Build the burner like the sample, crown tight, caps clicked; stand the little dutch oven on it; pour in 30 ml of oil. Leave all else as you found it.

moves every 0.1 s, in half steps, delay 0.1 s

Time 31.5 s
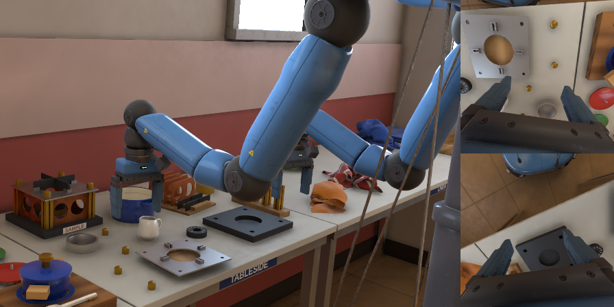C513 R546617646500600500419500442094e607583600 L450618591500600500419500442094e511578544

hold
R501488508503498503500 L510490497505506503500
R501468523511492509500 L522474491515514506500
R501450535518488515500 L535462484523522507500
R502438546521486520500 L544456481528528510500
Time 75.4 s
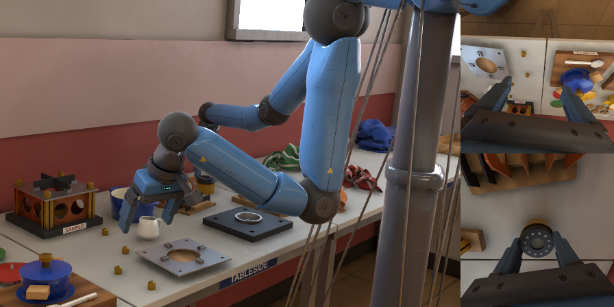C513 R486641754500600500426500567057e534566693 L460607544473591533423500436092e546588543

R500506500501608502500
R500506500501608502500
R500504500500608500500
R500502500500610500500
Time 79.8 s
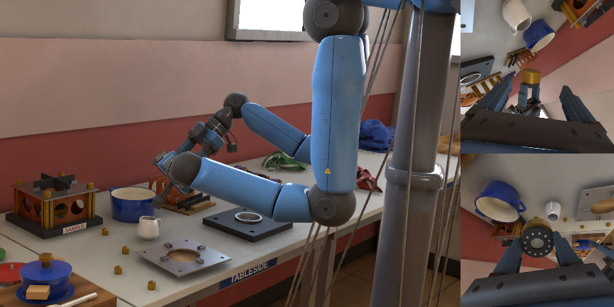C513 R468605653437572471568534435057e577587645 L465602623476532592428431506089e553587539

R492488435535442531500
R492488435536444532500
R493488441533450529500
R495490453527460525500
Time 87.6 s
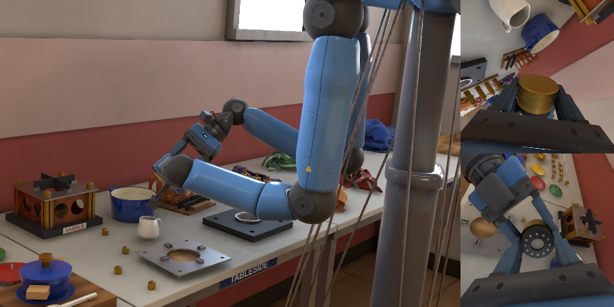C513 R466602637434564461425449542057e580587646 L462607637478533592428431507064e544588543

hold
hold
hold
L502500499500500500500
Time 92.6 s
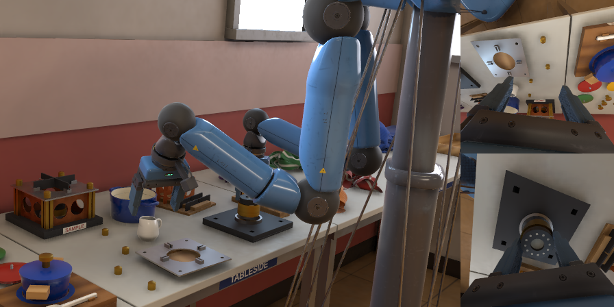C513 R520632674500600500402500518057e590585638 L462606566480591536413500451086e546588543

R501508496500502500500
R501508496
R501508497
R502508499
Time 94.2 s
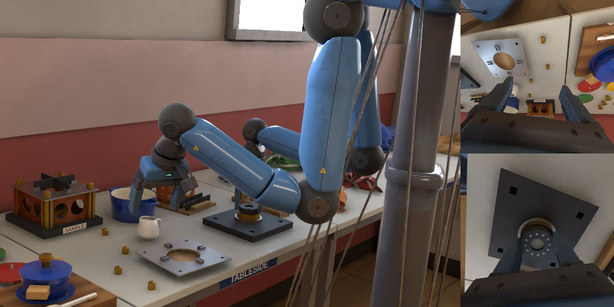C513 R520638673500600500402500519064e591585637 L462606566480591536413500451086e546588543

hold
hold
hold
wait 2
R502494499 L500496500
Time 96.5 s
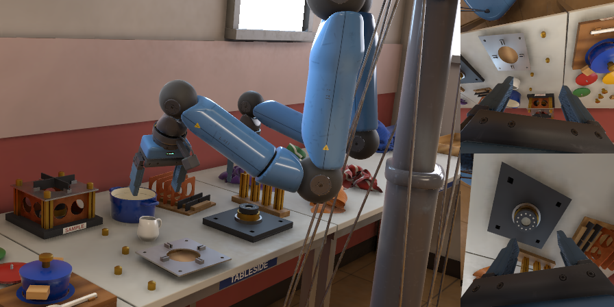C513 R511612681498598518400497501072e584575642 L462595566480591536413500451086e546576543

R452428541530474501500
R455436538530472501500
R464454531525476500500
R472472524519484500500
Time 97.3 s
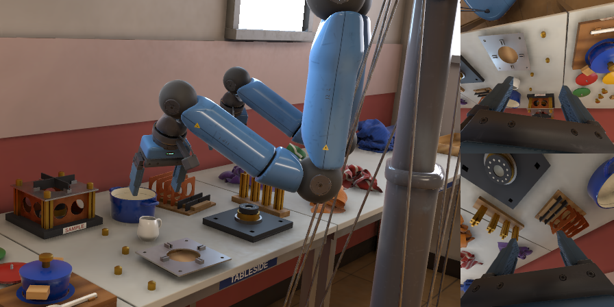C513 R499597691491591541403500477072e574576646 L462595566480591536413500451086e546576543

hold
B500500497
B500499490
B500498481
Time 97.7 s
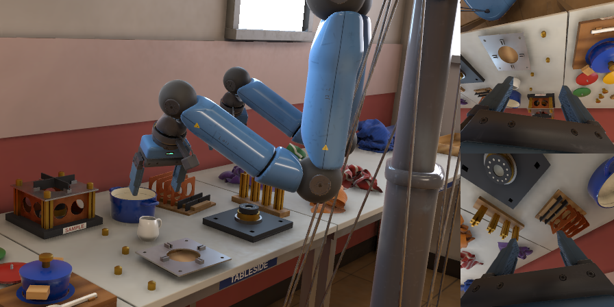C513 R500597692491591542402500479072e575576647 L462595567480591536412500452086e545576543

B500497471
B500497463
B500496455
B500495448
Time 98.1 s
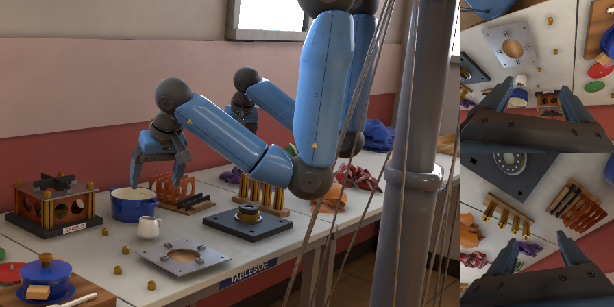C513 R514597703497591542400500492072e582576648 L460595584485591539407500464086e541576549

B500495441
B500495436
B500494430
B500493426
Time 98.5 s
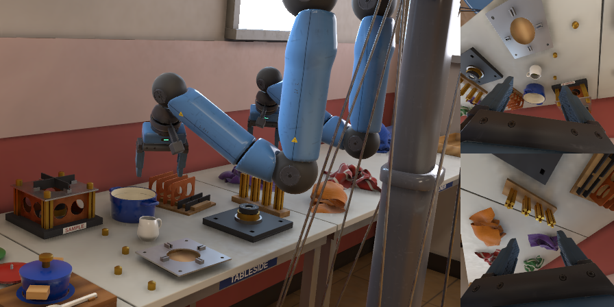C513 R536597714504591542400500510072e594576648 L462595607492591541402500481086e534576559

R503500501 B500493424
B500493423
B500493421
B500493421
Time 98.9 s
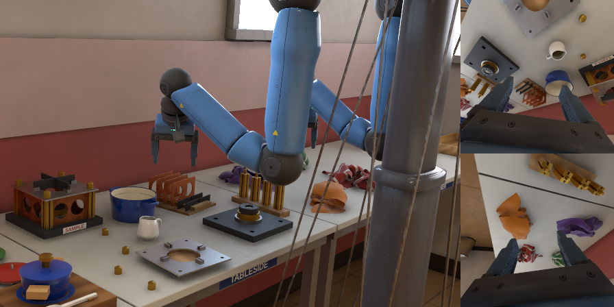C513 R573597725516591539407500536072e608576646 L472595642504591541400500509086e529576574

B500494422
B500494425
B500494428
B500494433
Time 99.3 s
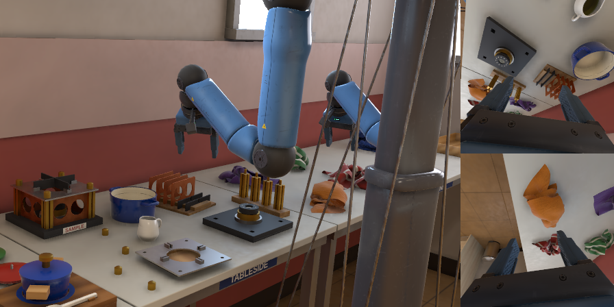C513 R604597725524591535417500557072e621576640 L487595667513591539405500531086e527576588

B500494438
B500495444
B500496451
B500496459
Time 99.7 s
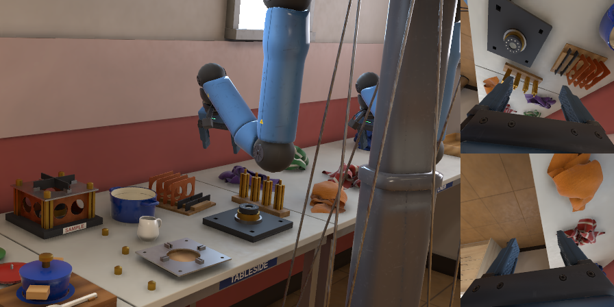C513 R627597720529591530428500569072e630576633 L502595683519591536411500546086e528576599

B500497467
B500498476
B500499485
B500499494
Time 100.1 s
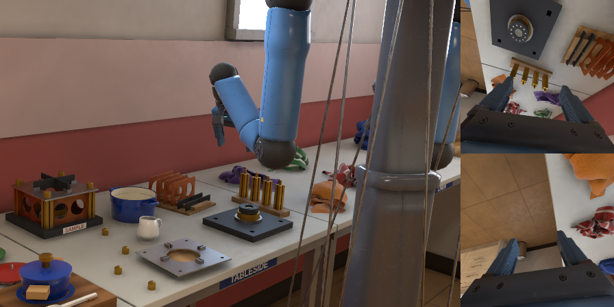C513 R636597718531591528433500574072e634576630 L509595689522591535415500552086e529576604

hold
hold
R474504498496488499497 L478498490500494500500
R446512495492474501493 L453498479500488500500
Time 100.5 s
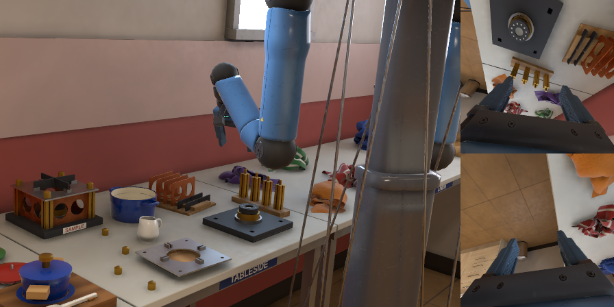C513 R632598717530591528428502569072e634576630 L505595687520591536413500549086e529576604

R422518492490462501500 L431500470502482499500
R404520489485454501489 L421504465502476499500
R395522488484450501500 L434510471500482500500
R393522489484448501495 L456514481500490500500
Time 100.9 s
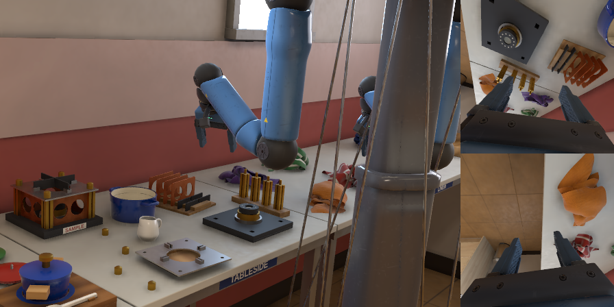C513 R610603715520594527408508539056e633576632 L490596680516591539407500537086e530576604

R394524490484448501500 L478510490
R393524489484448501496
R393522489484448503500
R393522489484448503495
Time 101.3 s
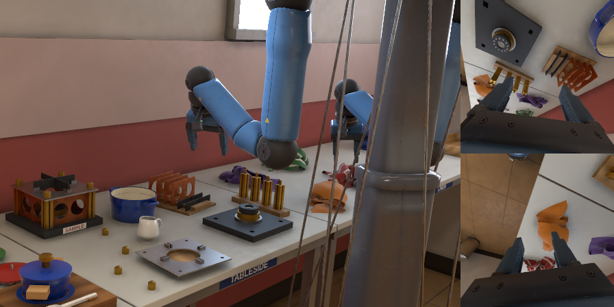C513 R590607713511597522401510505052e628576639 L489597680515591539407500536086e530576604

R393522487484448501500
R393522487484448501496
R395522488484448503500
R395522488484448503494
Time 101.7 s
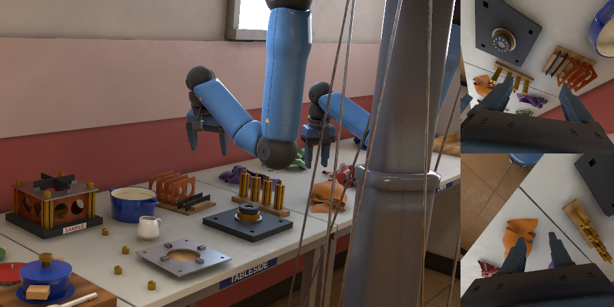C513 R563613709503599512409508459038e619574647 L489597680515591539407500536086e530576604

R401524486482444502500
R412524487482444502500
R434526492486458502500
R458526495492476502500
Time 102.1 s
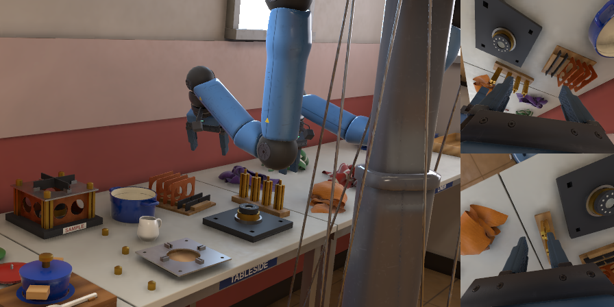C513 R546619706500600501429501430037e607570655 L489597680515591539407500536086e530576604

R482516497
R496504499
hold
R500498500500500500500
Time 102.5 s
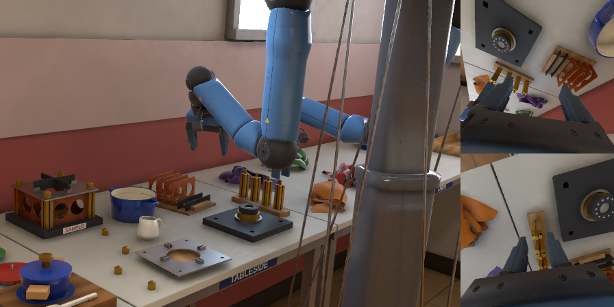C513 R544620706500600500430500428037e606569655 L489597680515591539407500536086e530576604

R500502500
R500516500
R502530499
R502536499
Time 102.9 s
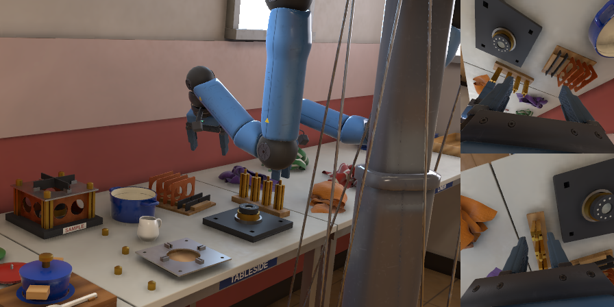C513 R545625706500600500430500428037e606569655 L489597680515591539407500536086e530576604

R503534501
R500532500
R500528500
R500516500
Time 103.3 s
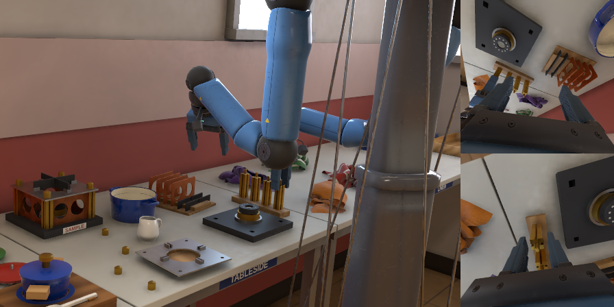C513 R545632706500600500430500428037e606569655 L489597680515591539407500536086e530576604

hold
hold
R500498500500500500463
hold
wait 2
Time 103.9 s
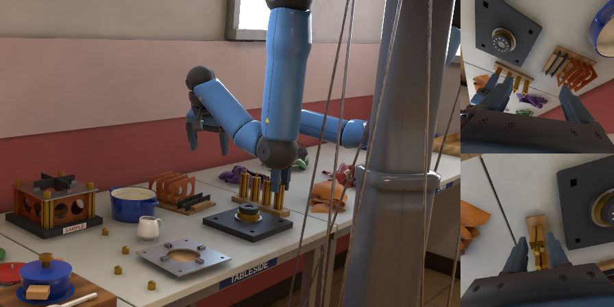C513 R545632706500600500430500428023e606569655 L489597680515591539407500536086e530576604

hold
hold
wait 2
R500482500
R497466499
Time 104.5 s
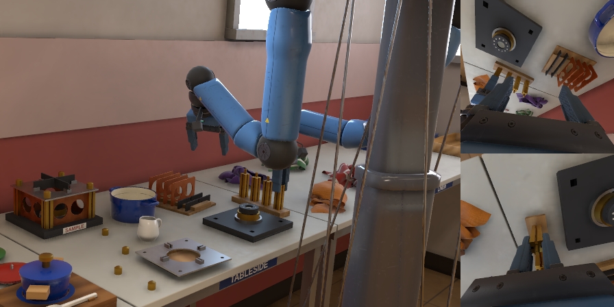C513 R545631706500600500430500428022e606569655 L489597680515591539407500536086e530576604

R476460491500498500500
R453462484500496500500
R432474478500494500500
R422488475500494500500
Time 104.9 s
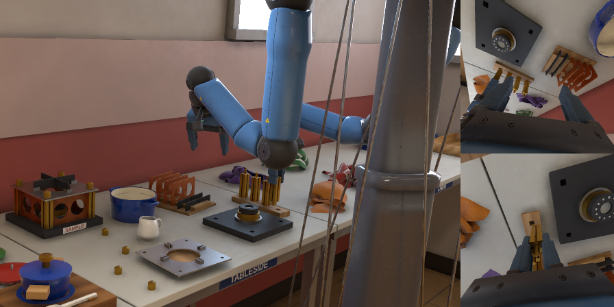C513 R535623703500600500432500426022e600567656 L489597680515591539407500536086e530576604

R420494475500496500500
R427500477501496502500
R448508483501496502500
R471512488
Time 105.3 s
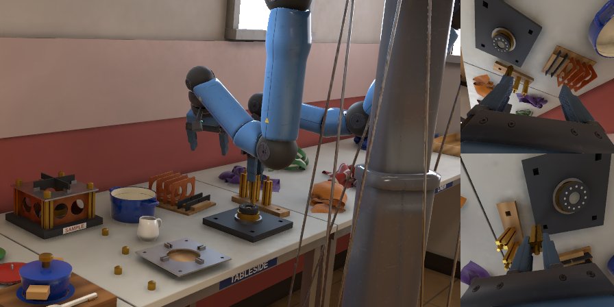C513 R520624698500600500435500424022e589561658 L488597680515591539407500536086e530576604

R488508495
hold
hold
hold
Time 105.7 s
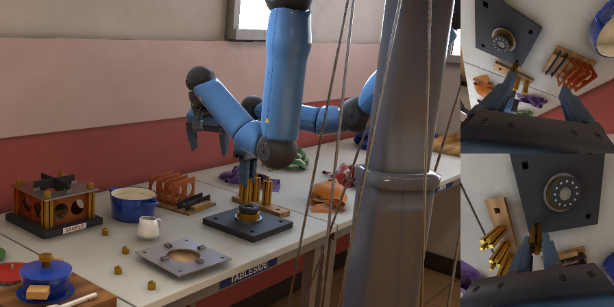C513 R518625698500600500435500424022e588560658 L489597680515591539407500536086e530576604

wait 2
R501500497
R501504497
R499508498
R500508500
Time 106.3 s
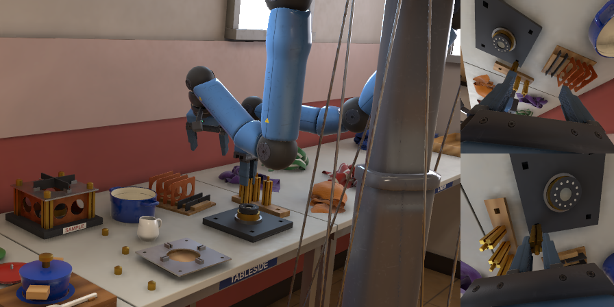C513 R518627697500600500435500424022e588560658 L489597680515591539407500536086e530576604

R502508499
R500508500
R500508500
R500508500
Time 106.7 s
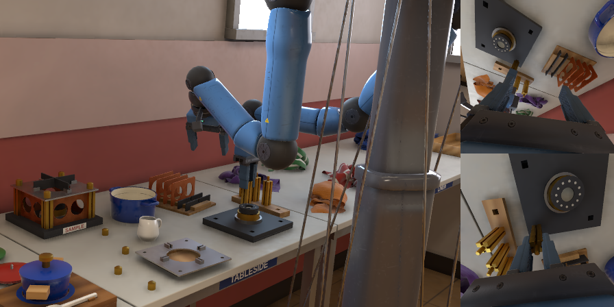C513 R518629697500600500435500424022e588560658 L489597680515591539407500536086e530576604

R502508499
R500508500
R500506500
hold
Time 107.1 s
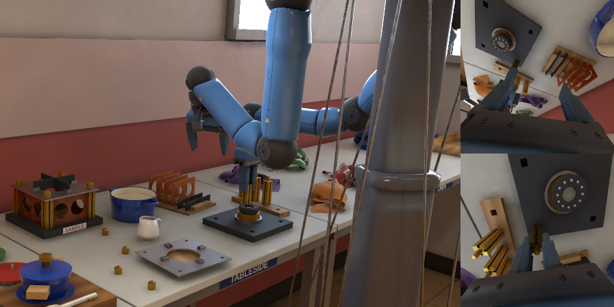C513 R518631697500600500435500424022e587560659 L489597680515591539407500536086e530576604

hold
R501500497500500500512
hold
hold
R500500500
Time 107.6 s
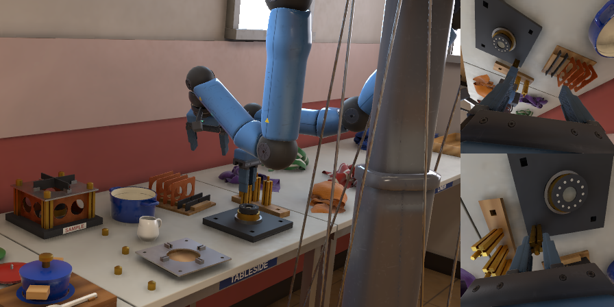C513 R518631697500600500435500424034e587560658 L489597680515591539407500536086e530576604

R500500500
hold
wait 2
R500480500 L484496484500494500500
R500462500 L464494466500486500500
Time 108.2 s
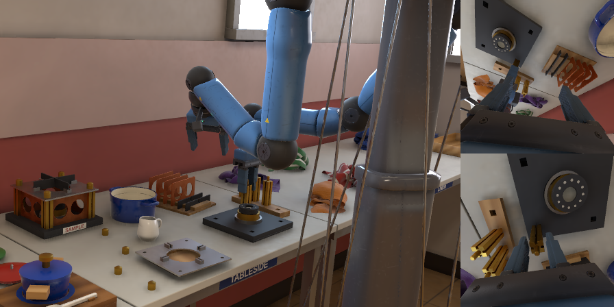C513 R518628697500600500435500424034e588560658 L486597677514591540406500533086e530576603

R500454500 L445494448500478500500
R501452502 L433492436500474500500
R506456517506500504500 L427492431498470501500
R511466539510502511500 L423492431499468503500
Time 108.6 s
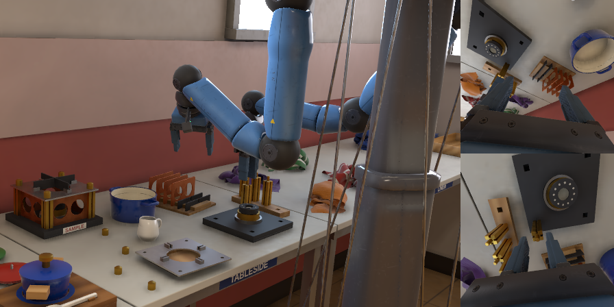C513 R519618700497600503435500424034e589561658 L471595663506591542401500513086e531576603

R519480563516504518500 L425494432501466502500
R523490583519504521503 L431500436500466500500
R524498587520506523500 L448508452498474501500
R522504579519506521500 L467514469498486501500
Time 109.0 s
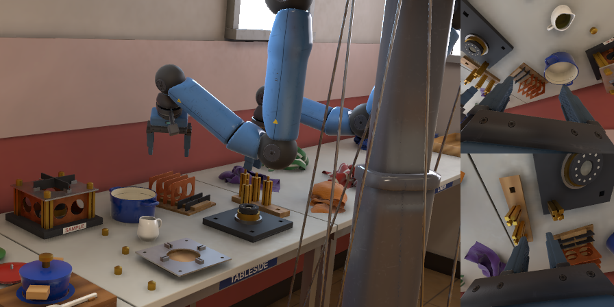C513 R523616716483597515432500427037e597565659 L459596651497590543400500492086e530576605

R517512558516504516500 L482512485498494501500
R509516535509502510500
R505512515
R501504504503500501500
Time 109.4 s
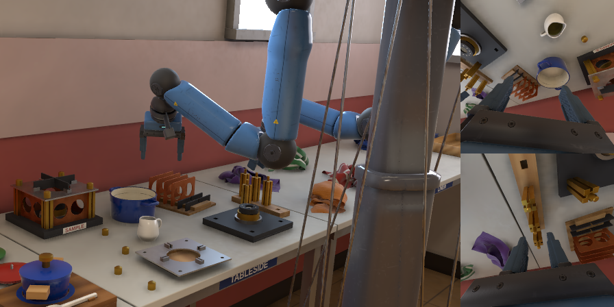C513 R526619725476594523431500428037e601566660 L457597649496591542401500490086e530576605

hold
hold
R502514499
R502530499500498500500
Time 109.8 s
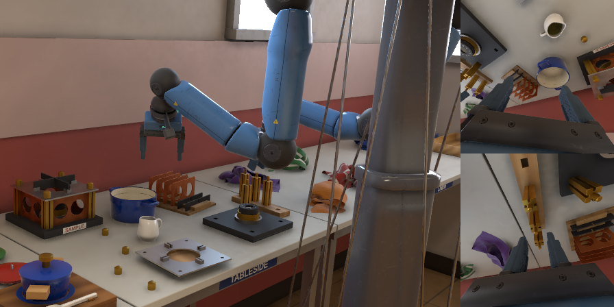C513 R526621725475594524431500428037e602566659 L457597649496591542401500490086e530576605

R500536500
R500534500
R500532500
R499528498
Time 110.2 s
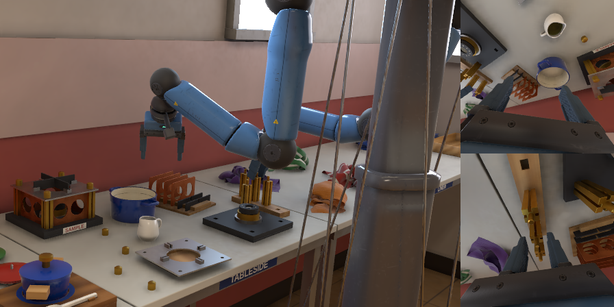C513 R526629725475594523431500427037e601566659 L457597650496591542401500490086e530576605

R500514500
R502504499
hold
R500500500500500500463
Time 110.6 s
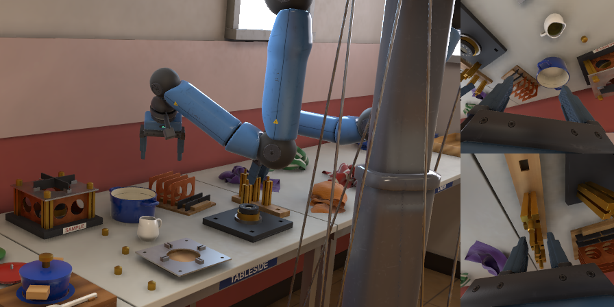C513 R526631724475594523431500427037e601566659 L457597649496591542401500490086e530576605

R500498500
hold
hold
hold
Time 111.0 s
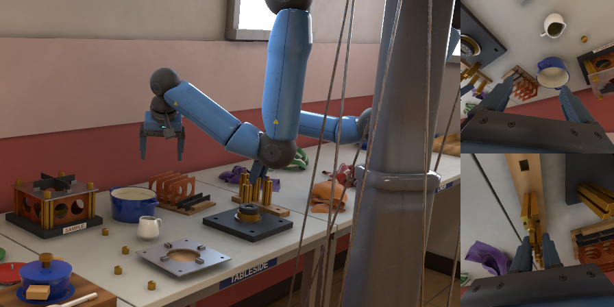C513 R526631725475594523431500427022e601566659 L457597649496591542401500490086e530576605

hold
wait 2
R499478496500496500500
R496452493500490500500
R489424487500474500500
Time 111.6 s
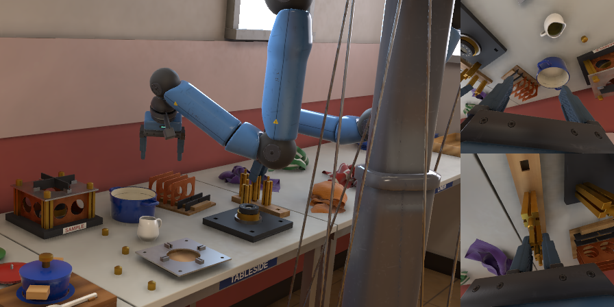C513 R526626724475594523434500425022e602567659 L457597650496591542401500490086e530576605

R484408478500458500500
R478402465500450500500
R470406453500446500500
R459426433500440500500
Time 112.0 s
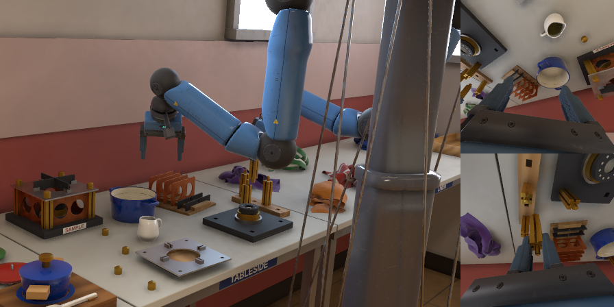C513 R520603715468594510470500405022e600566660 L457597650496591542401500490086e530576605

R449450416500438500500
R445474409500442500500
R442490405498446501500
R446504404498446501500
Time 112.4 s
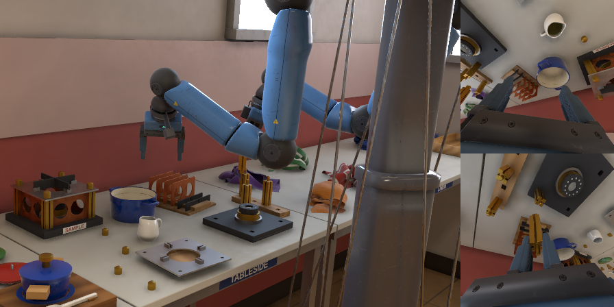C513 R509599697467594497509500400022e594564657 L457597650496591542401500490086e530576605

R446514406500446500500
R451536413501442502500
R461558424498440501500
R471576444498444501500
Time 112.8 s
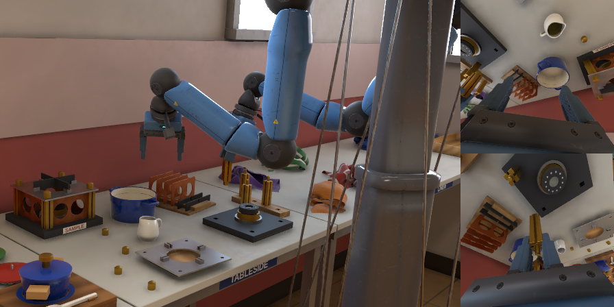C513 R498610676472594481556499417022e588561654 L457597649496591542401500490086e530576605

R481584460501450502500
R489572474501462502500
R495552485500474500500
R498526494500486500500
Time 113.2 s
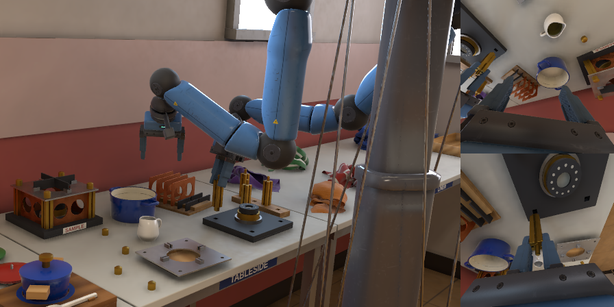C513 R496623671478594474575500434022e582557655 L457597650496591542401500490086e530576605

hold
hold
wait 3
R502500499
R502504499
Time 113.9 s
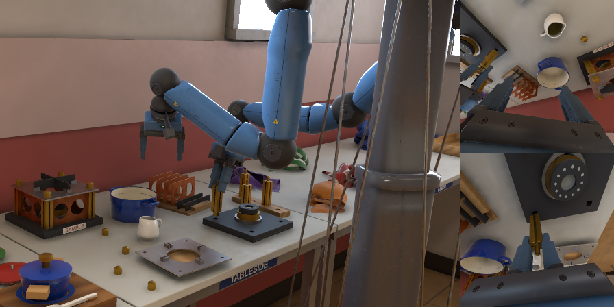C513 R496624670478594474576500435022e581557655 L457597650496591542401500490086e530576605

R500508500
R500508500
R500508500
R500508500
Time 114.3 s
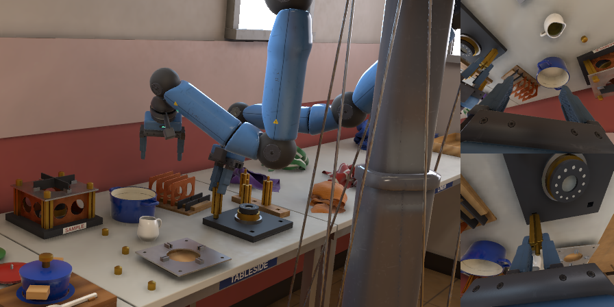C513 R496626670478594474576500435022e581557655 L457597649496591542401500490086e530576605

R500508500
R502508499
R500508500
R500508500
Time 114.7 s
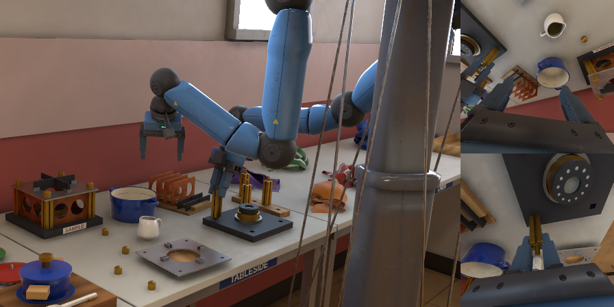C513 R496629671478594474576500435022e580556655 L457597650496591542401500490086e530576605

R500504500
hold
R502500499
hold
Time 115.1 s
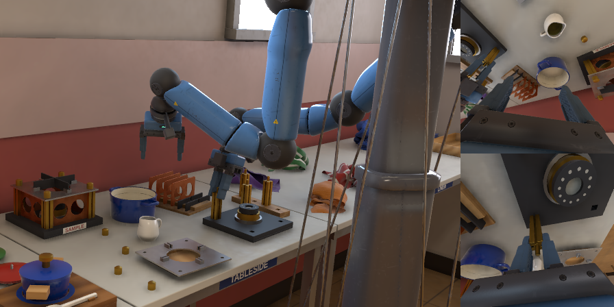C513 R496630671478594474576500435022e580556655 L457597649496591542401500490086e530576605

hold
R500502500500500500512
hold
hold
hold
